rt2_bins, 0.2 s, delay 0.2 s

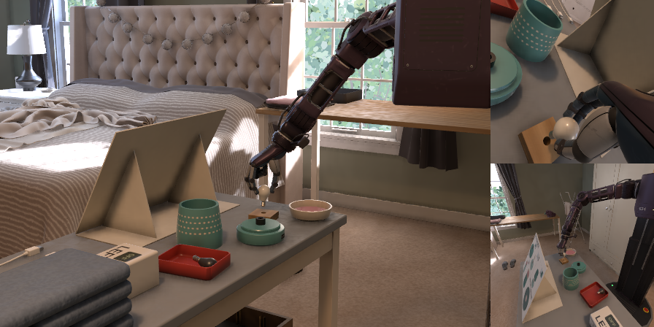R 487 -365 82, 0 0 -100, 90 43 0, 26, tips 13 19 104, 20 57 105, 5 58 105, -8 33 49, -18 33 44. Base. Camera -30 1165 516, 34 -91 -22, -94 -35 -1

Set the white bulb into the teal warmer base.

0 124 143 133 128 127 173 219 128 128 128 128 128 128 128 128 128 128 128 128 128 128 128 128 128 128
